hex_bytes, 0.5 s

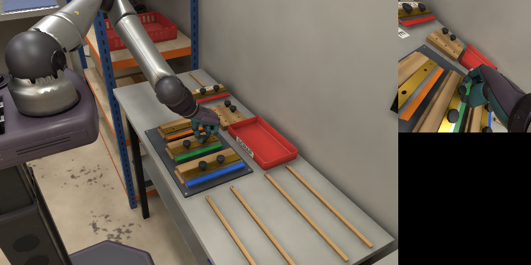R 17 650 822, 0 100 0, 89 0 46, 9, tips 7 29 124, 20 61 125, 6 45 69, -10 42 62, -22 41 55. Base. Camera 1552, 0 61 79, 100 0 0

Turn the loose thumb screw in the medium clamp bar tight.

800800800800800800D017DF7168277DF8E782E800800800800800800800800800800800800
